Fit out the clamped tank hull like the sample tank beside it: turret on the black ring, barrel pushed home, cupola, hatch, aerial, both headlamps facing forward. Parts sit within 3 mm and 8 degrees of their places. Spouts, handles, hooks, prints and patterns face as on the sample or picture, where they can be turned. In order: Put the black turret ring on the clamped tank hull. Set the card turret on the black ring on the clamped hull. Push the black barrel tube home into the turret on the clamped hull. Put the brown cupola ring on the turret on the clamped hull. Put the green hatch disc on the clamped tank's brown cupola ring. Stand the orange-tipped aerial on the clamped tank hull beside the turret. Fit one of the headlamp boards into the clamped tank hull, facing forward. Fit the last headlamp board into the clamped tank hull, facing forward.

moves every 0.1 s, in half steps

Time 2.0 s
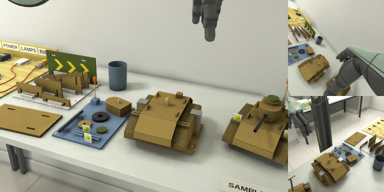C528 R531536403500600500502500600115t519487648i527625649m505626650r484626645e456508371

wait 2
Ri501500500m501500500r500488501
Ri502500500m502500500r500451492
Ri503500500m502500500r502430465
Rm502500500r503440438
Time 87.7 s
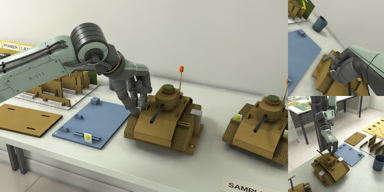C528 R495600426527596499542490590011t519540649i531570650m508570649r486552569e391567377

Rt500497500m500510501r500499506
Rt500501500m501507500r501499506
Rr501499505
R500492500t500501500m501501500r501498505
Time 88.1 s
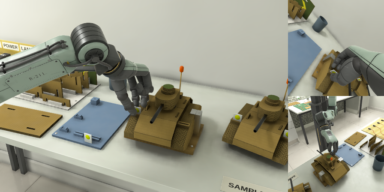C528 R495600426526596499542490590021t520537648i531575650m508580649r487550577e391567377

R500478500m500496500r500499503
R489470495502498505500m500495500
R467470485505498513500m499496500
R445482475509498521500
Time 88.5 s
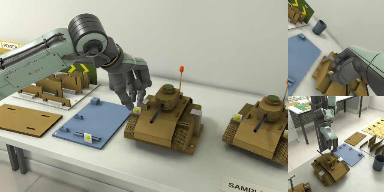C528 R492594425522598501542490590019t519538649i531575650m508576649r487549580e391566376

R429502469511496526500m500499500
R423520466512496529500
R423532466511496531500
R430540469509496530500
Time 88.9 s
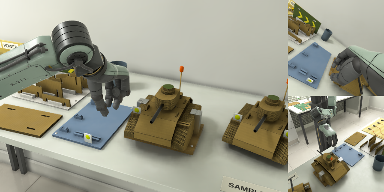C528 R475598418502599510542490590018t519538649i531575650m508575649r487549580e384569372

R441550474510498528500
R460552482508498523500
R482540491505498515500
R494526498
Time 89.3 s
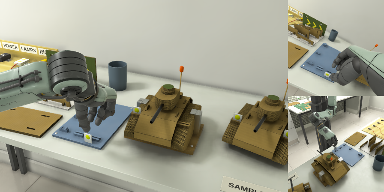C528 R465608414486598516542491591018t519538649i531575650m508575649r487549580e381569370

R498512499501500503500
hold
hold
hold
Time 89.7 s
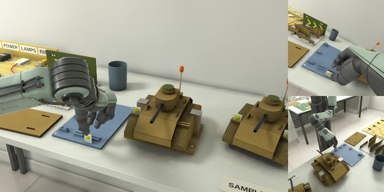C528 R465609414485597516542491590018t519538649i531575650m508575649r487549580e381569370

R495506507
R490514513
R488526513
R492532510
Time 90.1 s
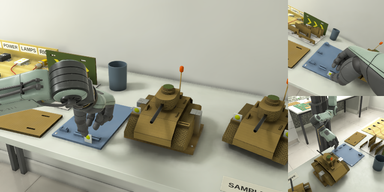C528 R463612416484597516542492591018t519538649i531575650m508575649r487549580e379570371

R496530505
R499522502
R500510500
R500502500
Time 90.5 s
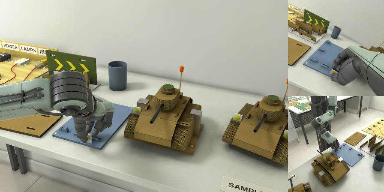C528 R462617417484597516542492591018t519538649i531575650m508575649r487549580e378570371

hold
hold
Rt500503500i500496500m500497500
Rt500504500i500495500m500496500
Rt500504500i499495500m500496500
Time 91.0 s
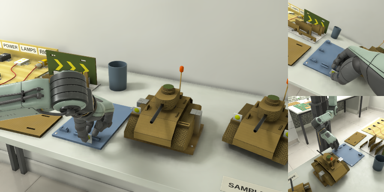C528 R462617417485597516542491590012t520540649i531571650m508572649r487549580e378570371

Rt500504500i499494500m500496500
Rt500504500i500495500m500496500
Rt500504500i500494500m500496500
Rt500504500i500495500m500495500
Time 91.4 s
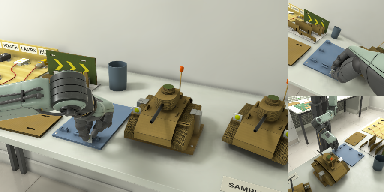C528 R462617417485597516542491590002t520545649i531565650m508567650r487549580e378570371

Rt500504500m500495500
Rt500499500i500498499m500498500
Rt500505498i499497498m499499499r500500499
Rt501510496i499495498m499498498r500500496
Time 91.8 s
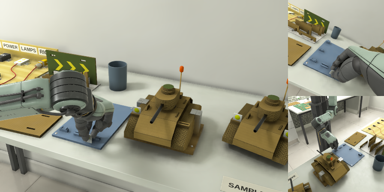C528 R462617417485597516542491590000t520545649i531563650m508565650r487549579e378570371

Rt501514495i499494498m499496497
R500490500r500500496
R500474500m500495498r500500497
R512456498i498494498r500500497
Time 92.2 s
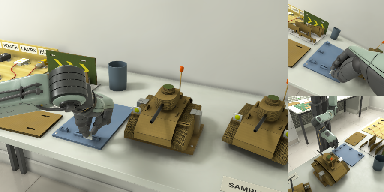C528 R463615417485597516542491590000t520547648i531563650m508566649r487549575e378570371

R533438498500498500500r500500497
R557432497r500501497
R575436496497498501500
R584442495r500501497
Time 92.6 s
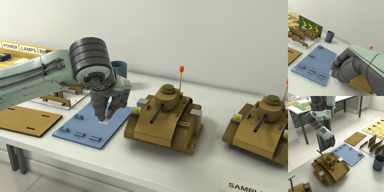C528 R474601416485598515541492591000t519547648i531563650m508566649r487550571e392567372

R587446494500498500500
R588450495500498500500
R593454495r500501498
R595460494498498499500
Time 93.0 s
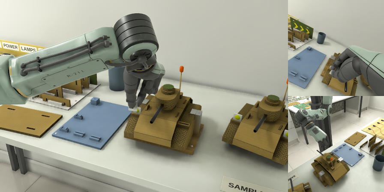C528 R497588415483598515539493592000t519547648i531563650m508566649r487551568e413557372

R595466494
R591474494
R582486495
R575496496498498499500
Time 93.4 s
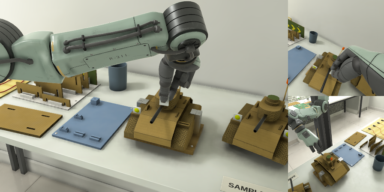C528 R517584414483597514538494592000t519547648i531563650m508566649r487551567e432542372

R559508498
R544522498
R535530499
R530530499
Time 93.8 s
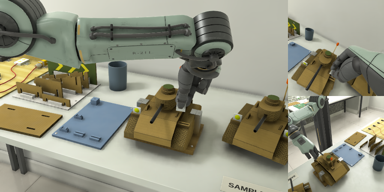C528 R527588413482597513537494593000t519547648i531563650m508565649r487551567e444530372

R520534499
R509536499
R503524499
hold
